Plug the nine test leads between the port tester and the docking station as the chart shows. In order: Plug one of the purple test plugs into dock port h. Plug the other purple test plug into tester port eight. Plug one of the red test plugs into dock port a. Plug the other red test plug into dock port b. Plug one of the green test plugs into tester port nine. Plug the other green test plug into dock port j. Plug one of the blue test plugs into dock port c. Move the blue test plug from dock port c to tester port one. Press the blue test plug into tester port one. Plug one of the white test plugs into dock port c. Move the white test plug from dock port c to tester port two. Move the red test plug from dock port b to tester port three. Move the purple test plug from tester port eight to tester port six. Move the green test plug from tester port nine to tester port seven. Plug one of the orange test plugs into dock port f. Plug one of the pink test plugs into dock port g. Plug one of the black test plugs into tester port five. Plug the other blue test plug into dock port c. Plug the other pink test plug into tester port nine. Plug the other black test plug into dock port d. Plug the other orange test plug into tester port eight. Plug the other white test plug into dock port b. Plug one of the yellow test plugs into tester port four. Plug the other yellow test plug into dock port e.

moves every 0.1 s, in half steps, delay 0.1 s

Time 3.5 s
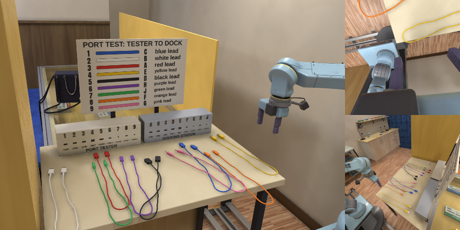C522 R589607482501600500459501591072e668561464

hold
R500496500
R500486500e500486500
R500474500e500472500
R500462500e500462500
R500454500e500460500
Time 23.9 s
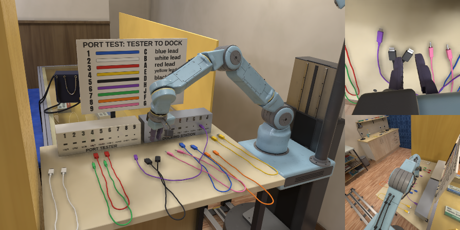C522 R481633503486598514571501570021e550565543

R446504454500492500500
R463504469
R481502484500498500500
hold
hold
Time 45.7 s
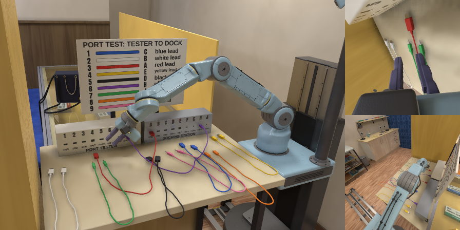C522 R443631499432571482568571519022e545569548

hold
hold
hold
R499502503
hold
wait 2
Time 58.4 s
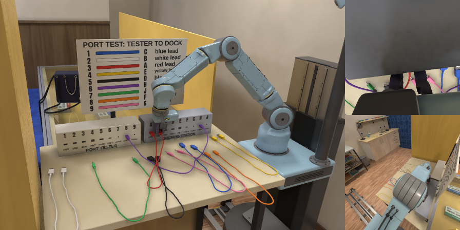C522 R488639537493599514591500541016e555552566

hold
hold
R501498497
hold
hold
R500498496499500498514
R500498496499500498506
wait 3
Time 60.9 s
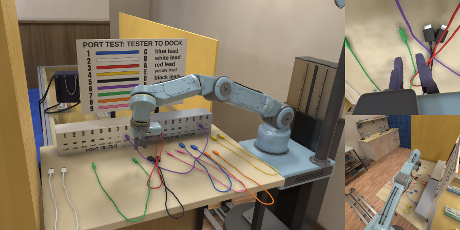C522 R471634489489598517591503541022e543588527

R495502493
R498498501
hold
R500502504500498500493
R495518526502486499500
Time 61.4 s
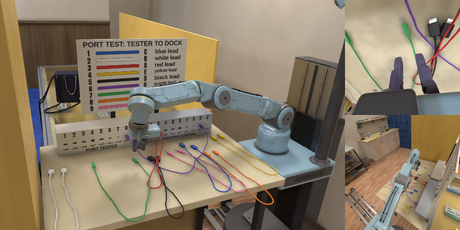C522 R470634488489598517591503541022e543590526

R491536544503474497500
R490554540503474497500e485480546
R490566523501480497500
R493560511
R498542505
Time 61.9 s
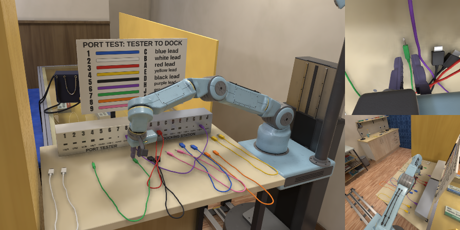C522 R468648496488598516582501557015e540586535

R499522503500500500500
R498508501
hold
R500500500
R500500500500500500485
hold
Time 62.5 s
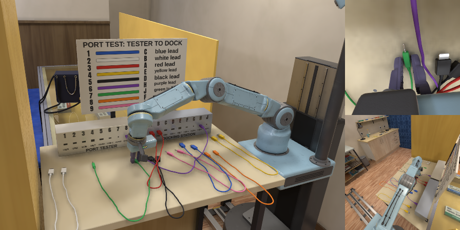C522 R467651496488598516582501557015e539587535

hold
hold
R500496500
R502472495
R507444491
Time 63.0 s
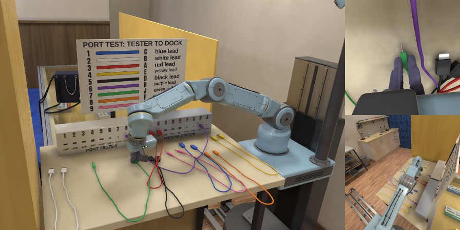C522 R467650496488598516582500557009e540587535

R515426488
R520428490
R537450497
R556480507
R569492512
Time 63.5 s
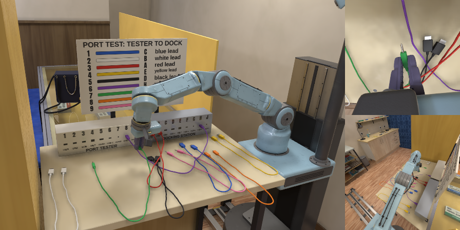C522 R474634494488598516582501557009e546573536

R580494514499502498500e539422541
R589496515
R598496516
R607496517500502500500
R608496519500504500500
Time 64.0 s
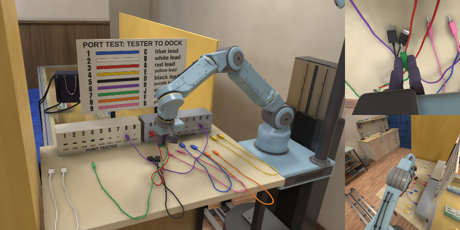C522 R498633499488598516582501557009e560552546

R607496517
R604496516501502497500e556450524
R605496518501502497500e557454526
R606494520
R607494517499502498500
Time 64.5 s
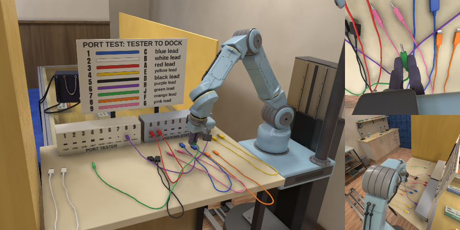C522 R527632504488598517584501554009e577538553

R609496516499504498500
R609496516
R607496517502502499500
R605496518
R603496517499502498500
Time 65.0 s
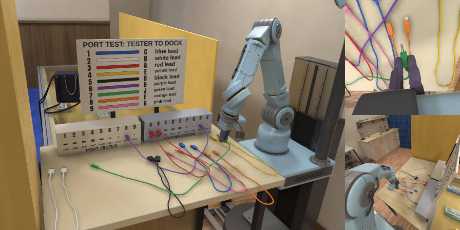C522 R557631510489598517585501553009e597529557

R607494517499504498500
R607494517
R606496515500502500500
R607496517499502498500
R601496517499502498500
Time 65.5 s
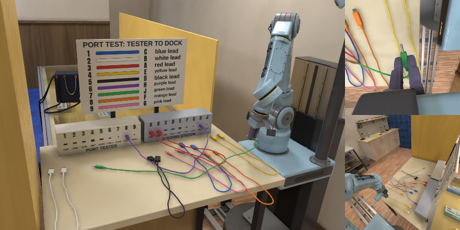C522 R586629515489598517586501550009e617524563

R578496515
R540498510501502497500
R475500503501504497500
R419502496
R391504494500502500500
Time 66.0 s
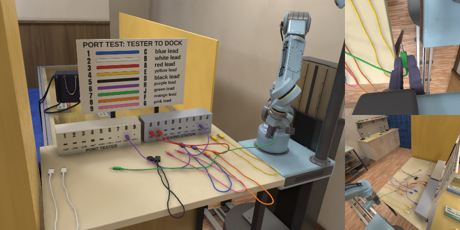C522 R594629518490598518588500548009e619524565

R389504495501502502500
R389502495501502502500
R387502496501502502500e427516487
R389502495499502503500e424518490
R389502495499502503500e426520490
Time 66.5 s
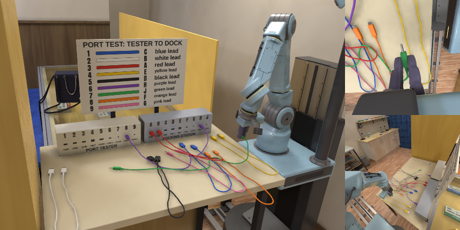C522 R564630516491598518589500546009e600528560

R393504494500504500500e431524488
R389504495e429528486
R390504497501502502500e430530490
R393502495
R393502494501502502500
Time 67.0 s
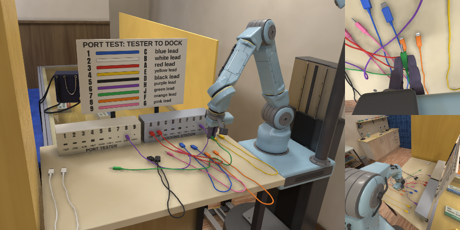C522 R534631514491598518590500544009e580535557

R393504495
R392504496500502500500
R395504495
R393502494499502503500
R400504495499502503500
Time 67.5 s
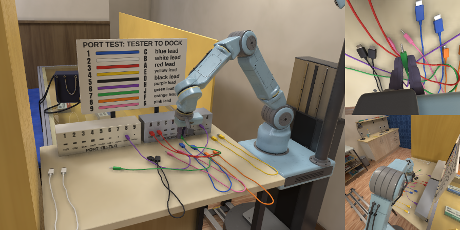C522 R505632513492598518590500543009e563548552

R439502497
Re485512501
R501498497
hold
hold
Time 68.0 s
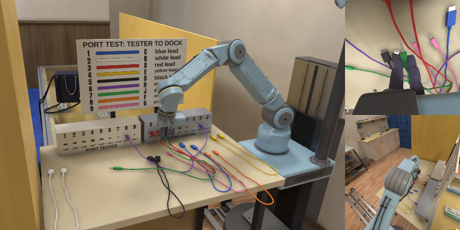C522 R494632512491598518591501542009e558553551

R454500498500502500500
R409502498
R397514505
R408516516
R431528533501502502500
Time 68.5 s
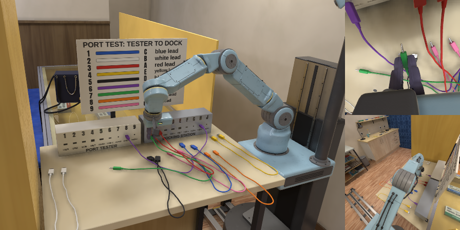C522 R477633512492598518591500541009e546567547

R456536547
R475524546
R483512534
R491506516
hold
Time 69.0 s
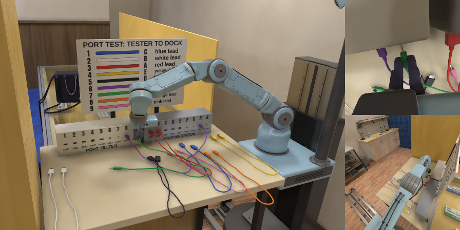C522 R467639522491598518592501540009e542572550

hold
hold
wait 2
R500500504
R497500510
R496500512
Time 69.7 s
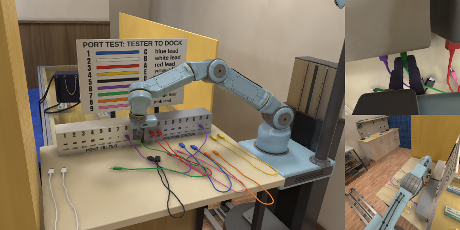C522 R466640523491598518592501540009e542572551

R495500510
R495500510
R494500513e494504513
R493500515
R492500518
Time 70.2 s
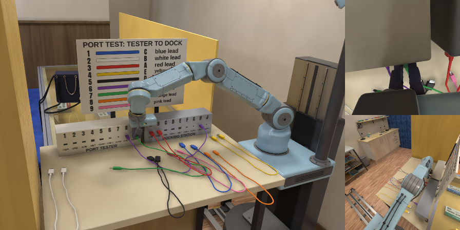C522 R465640525492598518591501540009e541572553

R492500518
R491500521
R493500520
R496500512
R498500505
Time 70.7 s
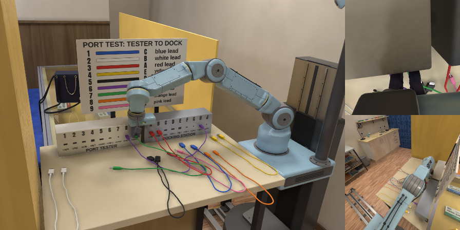C522 R465640527492598517591501540009e540572554

R502500499
R502500499
hold
hold
R500500500500500500514
R500500500500500500509
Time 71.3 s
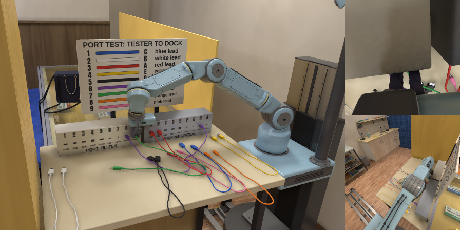C522 R465640527491598518591501541010e541572554

hold
R502500499
hold
R499498498
R502486493
